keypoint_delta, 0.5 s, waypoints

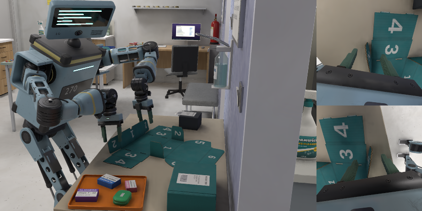R -211 610 1527, 10 98 -15, -95 14 26, 66. L -62 610 1812, 18 98 1, 76 -13 -63, 66. Base. Camera 672, 0 28 96, 100 -1 0

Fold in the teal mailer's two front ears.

R505499497461506511538495490 L504500498470504526531494475 B500500500
